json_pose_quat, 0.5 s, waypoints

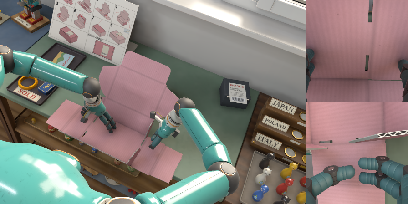R 498 -148 801, -21 30 -93, 97 0 -22, 4, tips 0 -11 129, 12 10 130, -12 10 130. L 494 105 779, 14 -2 -99, 5 100 -1, 126, tips 0 73 147, 12 -72 147, -12 -74 146. Base. Camera -152 -328 1861, 61 20 -77, 44 -89 11
{"right": {"position": [0.498, -0.148, 0.801], "rotation": [0.185, -0.706, -0.683, -0.028], "gripper": 0.004, "thumb": [0.000, -0.011, 0.129], "index": [0.012, 0.010, 0.130], "middle": [-0.012, 0.010, 0.130]}, "left": {"position": [0.494, 0.105, 0.779], "rotation": [0.069, 0.023, 0.997, -0.007], "gripper": 0.126, "thumb": [0.000, 0.073, 0.147], "index": [0.012, -0.072, 0.147], "middle": [-0.012, -0.074, 0.146]}, "base": [0.000, 0.000, 0.000]}

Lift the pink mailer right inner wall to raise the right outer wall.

{"right": {"position": [0.469, -0.188, 0.800], "rotation": [0.067, -0.390, -0.906, -0.151], "gripper": 0.038, "thumb": [0.000, -0.030, 0.130], "index": [0.012, 0.029, 0.131], "middle": [-0.012, 0.027, 0.131]}, "left": {"position": [0.494, 0.105, 0.776], "rotation": [0.069, 0.023, 0.997, -0.008], "thumb": [0.000, 0.073, 0.146], "index": [0.012, -0.073, 0.146]}}
